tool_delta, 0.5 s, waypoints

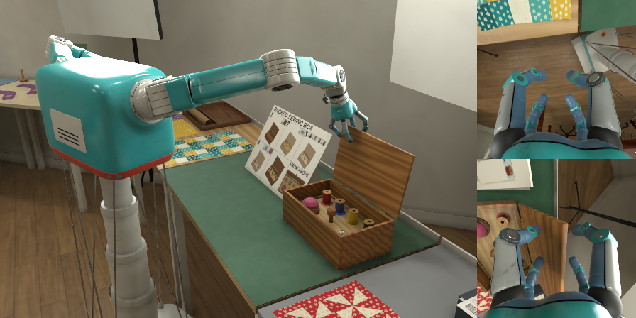R 359 527 1398, 39 91 17, 87 -30 -39, 66, tips 0 -39 123, 39 0 123, 0 40 123, -40 0 123. L -476 626 1836, 1 100 0, 89 -1 -46, 45, tips 0 29 123, 29 0 123, 0 -29 123, -30 0 123. Base. Camera 825, -1 40 92, 100 3 0

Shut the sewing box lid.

R437437472495505500501t500500500i500500500m500500500r499500500 L500500500500500500501t500501500i500500500m500500500r500500500 B500500500
